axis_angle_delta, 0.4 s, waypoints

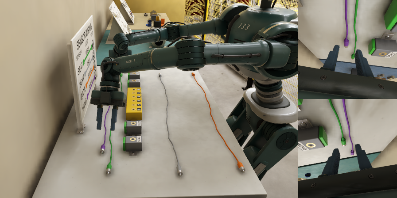R 603 -313 70, 11 -57 -81, 99 13 4, 35. L 617 252 65, 9 56 -82, -99 17 1, 36. Base. Camera 503 1040 568, -4 -89 -45, -100 4 0

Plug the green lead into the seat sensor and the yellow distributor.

right position: -0.4 0.1 -0.2; rotation: 0.36 0.67 -0.65 2.2
left position: 0.0 0.0 -0.3; rotation: -0.76 -0.64 -0.04 0.1
base: 0.0 0.0 0.0
